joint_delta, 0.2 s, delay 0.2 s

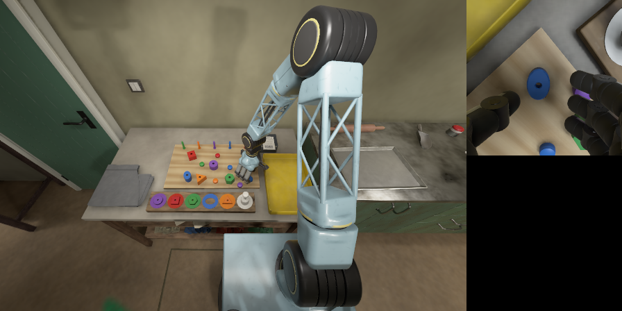R joints 0 38 14 126 -24 19 -102, 552 112 87, -2 1 -100, -72 69 2, 55, tips 0 -40 176, 30 37 178, 0 38 178, -30 38 178. Torso joints 630. Base. Camera 16 202 925, 62 0 -78, 0 -100 0

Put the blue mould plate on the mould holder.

R497512490496490486498499t500500500i500500500m500500499r500500500 B500500500
